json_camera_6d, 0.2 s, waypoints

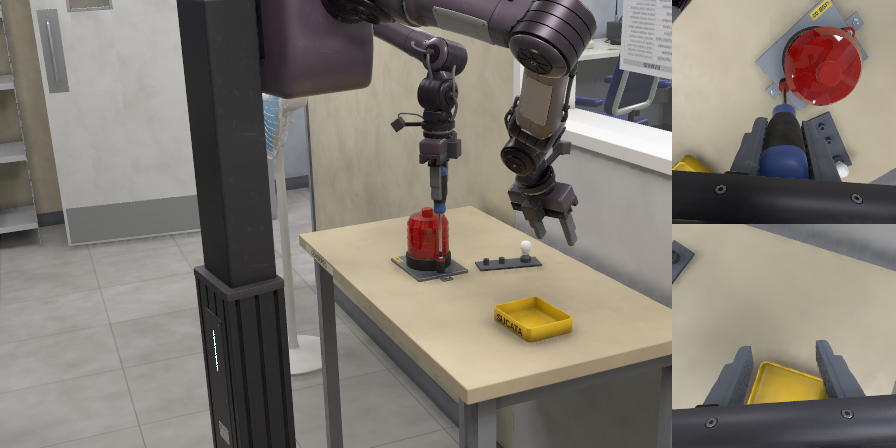R 409 19 1598, 40 70 59, 70 18 -69, 55. L 219 -68 1817, 5 95 31, 43 -30 85, 29. Base. Camera 1476, -5 -95 -31
{"right": {"position": [0.409, 0.019, 1.598], "rotation": [0.589, -0.693, 0.416, 0.700, 0.180, -0.691], "gripper": 0.055}, "left": {"position": [0.219, -0.068, 1.817], "rotation": [-0.901, -0.088, 0.426, 0.432, -0.301, 0.850], "gripper": 0.029}, "base": [0.000, 0.000, 0.000]}

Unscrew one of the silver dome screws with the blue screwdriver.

{"right": {"position": [0.410, 0.020, 1.599], "rotation": [0.589, -0.692, 0.416, 0.700, 0.180, -0.691], "gripper": 0.055}, "left": {"position": [0.219, -0.074, 1.816], "rotation": [-0.885, -0.100, 0.455, 0.463, -0.297, 0.835], "gripper": 0.000}, "base": [0.000, 0.000, 0.000]}
